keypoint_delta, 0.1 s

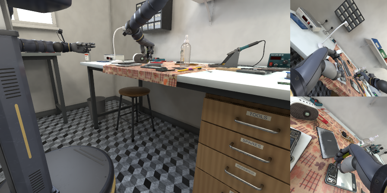R 15 39 1004, 12 99 12, 74 -17 65, 2, tips 14 38 123, 25 56 125, 6 52 124, -10 43 56, -22 42 51. L -383 -48 1109, 97 0 -24, -24 0 -97, 35, tips 15 -22 124, 24 -72 125, 6 -72 125, -10 -40 66, -22 -39 59. Base. Camera 856, 0 29 96, 100 0 0

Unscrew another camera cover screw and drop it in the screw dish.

R504509497500499502489501500t503511496i497491496m501501500r500500500l500500500 L501500501501501504499501496t500500500i500500500m500500500r500500500l500500499 B500500500
